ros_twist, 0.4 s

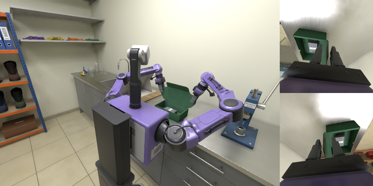R 575 -129 160, 6 33 -94, -100 4 -5, 36. L 585 170 160, 3 -34 -94, 100 -2 4, 29. Base. Camera -376 -427 579, 68 63 -37, 68 -73 2

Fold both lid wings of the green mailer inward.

right_twist: {linear: {x: -0.048, y: 0.006, z: -0.005}, angular: {x: 0.07, y: -0.08, z: -1.47}}
right_gripper: {position: 0.007}
left_twist: {linear: {x: -0.023, y: -0.034, z: -0.005}, angular: {x: -0.09, y: -0.06, z: 1.29}}
left_gripper: {position: 0.008}
cmd_vel: {linear: {x: 0.000, y: 0.000}, angular: {z: 0.000}}
